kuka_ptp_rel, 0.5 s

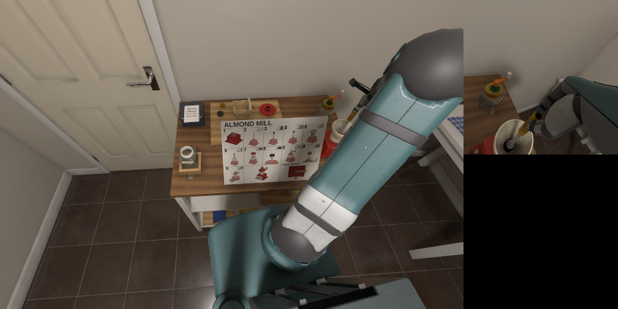R joints 50 26 107 6 18, 463 -443 1127, 20 5 -98, 43 -90 4, 6, tips 17 31 125, 16 59 125, 6 44 64. Torso joints 766. Base. Head -12 58. Camera 7 159 1702, 51 -10 -85, -20 -98 0

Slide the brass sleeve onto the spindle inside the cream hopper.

PTP_REL {A1 0.01, A2 1.31, A3 0.39, A4 -1.69, A5 -0.01}
GRIP(0.0)
